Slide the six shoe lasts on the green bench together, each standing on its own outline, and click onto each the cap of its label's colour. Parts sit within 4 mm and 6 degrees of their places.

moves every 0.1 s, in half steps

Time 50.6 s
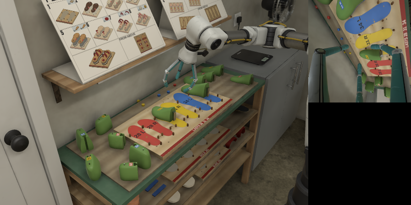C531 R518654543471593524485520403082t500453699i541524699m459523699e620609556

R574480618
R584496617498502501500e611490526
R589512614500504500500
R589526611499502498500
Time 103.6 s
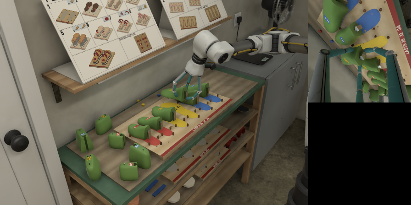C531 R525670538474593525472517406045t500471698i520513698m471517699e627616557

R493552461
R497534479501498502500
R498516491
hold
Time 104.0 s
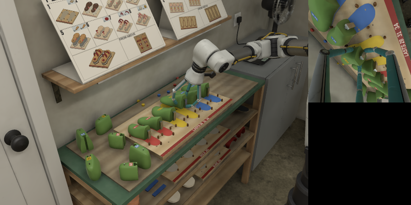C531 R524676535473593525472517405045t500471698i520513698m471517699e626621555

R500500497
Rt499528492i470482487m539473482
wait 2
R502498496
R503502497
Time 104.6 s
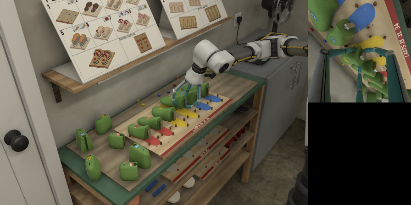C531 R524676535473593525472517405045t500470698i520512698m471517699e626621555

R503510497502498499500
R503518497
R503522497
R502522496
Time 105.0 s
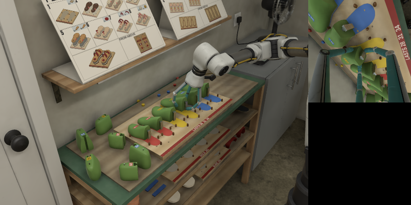C531 R525680535473593525473518405045t500470698i520512698m471517699e626622555

R500516497
R500512497500500500500t499521494i477487492m531479488
Rt500507498i492495498m511493497
Rt500499500i501500500m499500500
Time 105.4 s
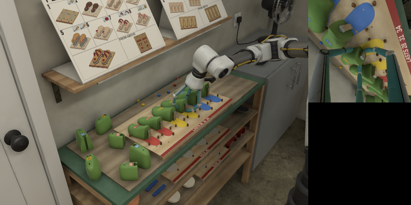C531 R525682535473593525473518405048t500469698i522513698m470517699e627624555

Rt500499500i501501500m499501500
Rt500499500i501501500m499501500
Rt500499500i501501500m499501500
Rt500495500i506504500m496502500
Rt500487501i515508501m491505500
Rm492504500
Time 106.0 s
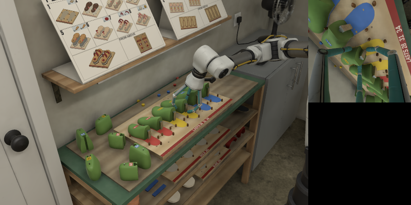C531 R525682535473593525473518405062t500462698i529517699m465520699e627624555

Rt500494501m496502500
Ri507504501
Ri507504501m501499500
Ri508504501
Ri509505501
Ri510505501
hold
Ri510505502
Ri510505502
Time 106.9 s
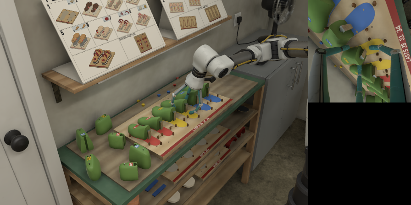C531 R525681535473593525473518405074t500456699i536521699m461522699e626623555

Ri510505502
Ri511506501
hold
R502502496
R503498495i511506501
R505486490
R510470487
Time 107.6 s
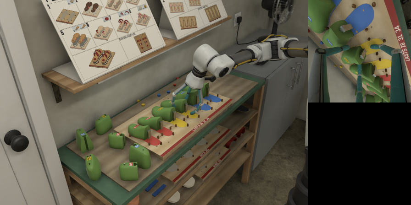C531 R525680535474593525473518405079t500456699i543525700m461522699e626623555

R506448479i508504501
R497428471502500499500i498499500
R478418458499500496500i492496499
R456414445498498494500
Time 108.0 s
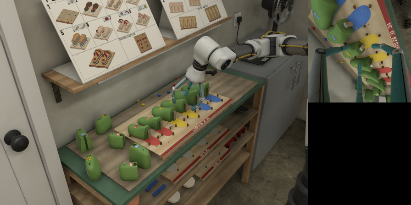C531 R524670530474593525474518405079t500456699i542524700m461522699e623619555

R434418435495498494500i494497499
R419428427495498494500e394456465
R410442419495498494500i499499500e390460454
R405460410495498494500e387462444
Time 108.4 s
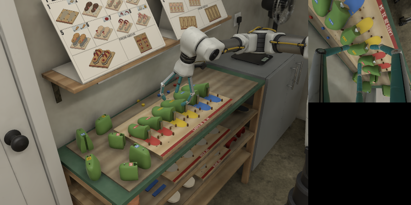C531 R514660521477595522475516405076t500456699i539522699m461522699e607613549

R403476404495498494500e390448439
R401488403494498492500e395454432
R399494402494498492500e397460422
R400496401494498492500
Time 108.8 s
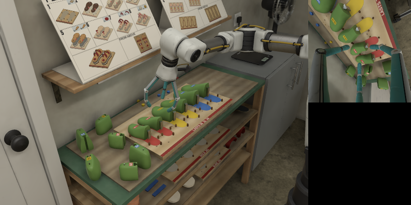C531 R496658503482597518477514404076t500456699i539522699m461522699e588605538

R400498401493498495500
R399498400493498495500
R404498406493498495500
R410498413493498495500
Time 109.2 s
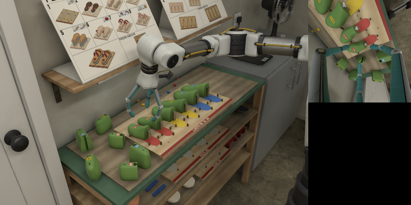C531 R480658488486598514478511403076t500456699i539522699m461522699e573602521

R426496429496500495500
R446498446497500497500
R466498466
hold
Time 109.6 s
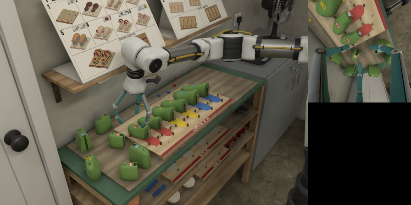C531 R472658479488599512479510403076t500456699i539522699m461522699e565600507

R494498492
hold
hold
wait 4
R503498500
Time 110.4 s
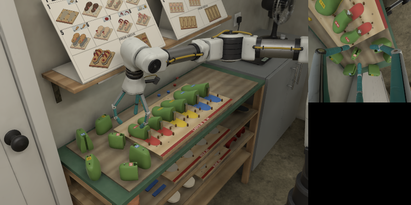C531 R471658479488598512479510403076t500456699i539522699m461522699e564600506

hold
hold
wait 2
R506492495
R511484491
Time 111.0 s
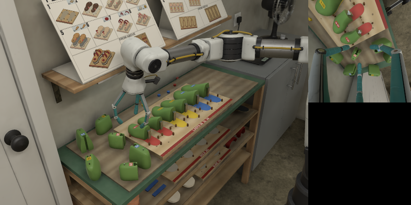C531 R471658479488598512479510403076t500456699i539522699m461522699e564600506

R520468483
R527454477e506478513
R533444471e506458516
R535442470e511448519
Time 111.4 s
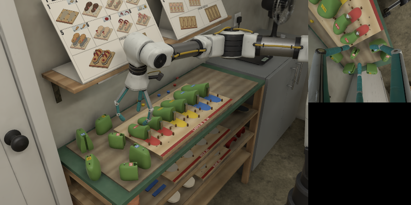C531 R475652476487598512479510403076t500456699i539522699m461522699e565597508

R530452474499500498500e509456513
R522466479e506472508
R512480487
hold
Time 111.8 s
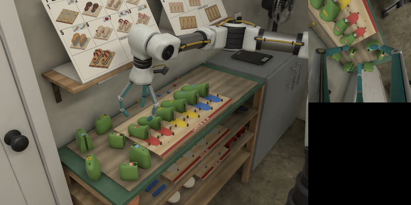C531 R479646473487598512479509403076t500456699i539522699m461522699e566591510

hold
hold
hold
B501503500
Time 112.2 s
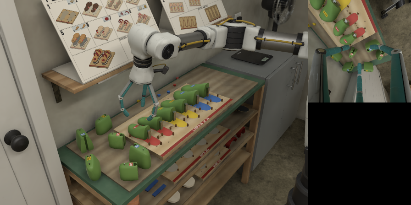C531 R479645473488599512479509403076t500456699i539522699m461522699e566591510

B503512500
B506524499
B509538499
R491502487 B511549499
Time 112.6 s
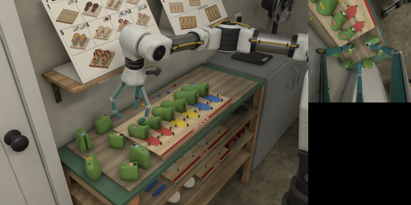C531 R470645467488599511479508403076t500456699i539522699m461522699e558591504

B513557499
B514561499
B515562499
B515560499
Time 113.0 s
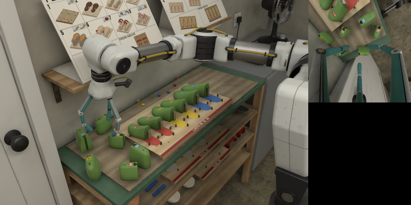C531 R447645451488599512478509403076t500456699i539522699m461522699e536590489

B514556499
B512550500
B510541500
B507530500
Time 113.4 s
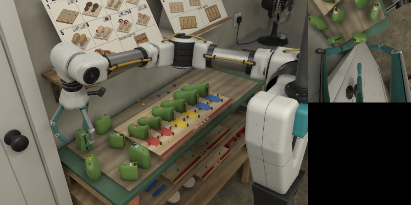C531 R429646440488599512478510403076t500456699i539522699m461522699e519591478

B504517500
hold
hold
hold
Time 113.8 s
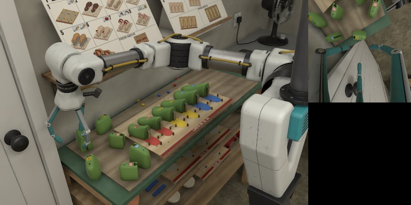C531 R428645439488599512478509403076t500456699i539522699m461522699e516591477

hold
hold
hold
hold
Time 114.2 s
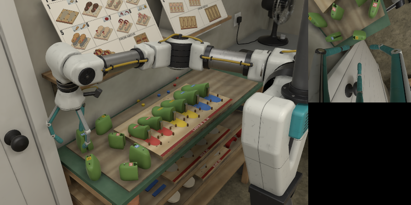C531 R428645439488599512478509403076t500456699i539522699m461522699e515591476

hold
hold
R511502501500504500500t500497500i502501500m498501500
R525510505497508500500t500492500i507504500m493504500
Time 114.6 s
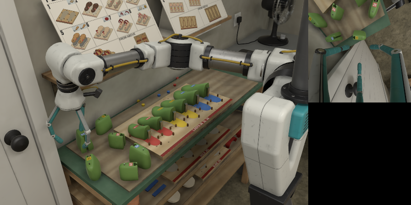C531 R429645439488599512477509403078t500454699i540523699m460522699e515591476

R550522515496516498500t500489500i509505500m491506500
R573534524492522497500e541532567
R597546533490530495500e557520585
R615554539488536495500e573520598
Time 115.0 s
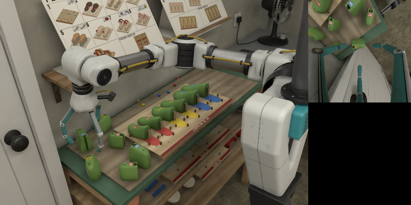C531 R440651443491599509465506406097t500445699i547527699m452528699e521594485

R626560543486540493500e581530599
R630564542488542492500
R627564541487542490500
R622562538489540491500
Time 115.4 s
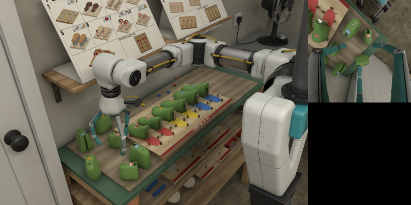C531 R461662450495600504445501417097t500445699i548527699m452528699e534600501

R604558532491534492500
R583552524494526492500
R554542514495518494500
R531530508
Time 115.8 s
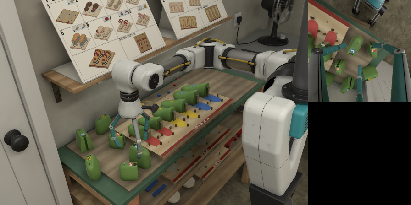C531 R474670454499600500433499425097t500445699i548527699m452528699e546607510

hold
hold
hold
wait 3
R499498496
